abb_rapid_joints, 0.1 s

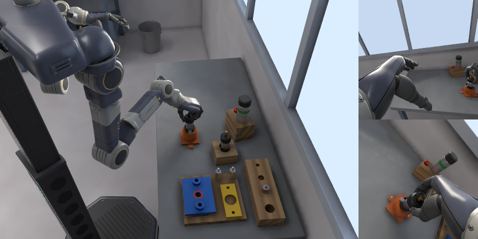R joints -8 -3 -6 99 -23 -66 40, 445 -172 135, 0 1 -100, 92 -38 0, 33, tips 14 23 124, 24 71 126, 6 70 125, -10 43 56, -22 42 51. L joints 63 10 -20 116 74 -97 -23, 402 231 381, 21 -61 -76, -87 23 -43, 96, tips 15 12 123, 21 -106 124, 4 -106 125, -13 -107 122, -28 -104 102. Torso joints 790. Base. Camera -222 -862 1085, 47 53 -71, 73 -68 -3
T_ROB_R: MoveAbsJ [-7.8,-3.0,-6.4,98.9,-22.8,-66.1,40.5], vmax, fine, tool0;
T_ROB_R: g_MoveTo 32.9;
T_ROB_R: Set_thumb [14.3,22.8,124.1];
T_ROB_R: Set_index [24.4,71.1,125.5];
T_ROB_R: Set_middle [6.4,70.2,125.3];
T_ROB_R: Set_ring [-10.0,42.9,55.8];
T_ROB_R: Set_little [-21.8,41.9,50.7];
T_ROB_L: MoveAbsJ [63.4,10.2,-20.0,116.4,73.8,-96.7,-22.8], vmax, fine, tool0;
T_ROB_L: g_MoveTo 96.0;
T_ROB_L: Set_thumb [15.0,12.0,123.1];
T_ROB_L: Set_index [21.1,-105.6,124.2];
T_ROB_L: Set_middle [4.0,-106.2,125.3];
T_ROB_L: Set_ring [-12.6,-106.9,121.5];
T_ROB_L: Set_little [-28.2,-104.4,102.2];
Set_torso [789.8];
Set_base [0.0,0.0,0.0];

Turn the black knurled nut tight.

T_ROB_R: MoveAbsJ [-11.7,4.4,-10.7,92.0,-33.3,-82.9,69.8], vmax, fine, tool0;
T_ROB_R: g_MoveTo 18.2;
T_ROB_R: Set_thumb [20.2,55.8,112.1];
T_ROB_R: Set_index [21.8,52.6,120.4];
T_ROB_R: Set_middle [5.7,54.4,119.3];
T_ROB_R: Set_ring [-10.1,43.1,55.6];
T_ROB_R: Set_little [-21.1,41.0,51.3];
T_ROB_L: MoveAbsJ [63.3,10.2,-20.0,116.3,73.8,-96.6,-22.8], vmax, fine, tool0;
Set_base [0.1,0.0,0.0];
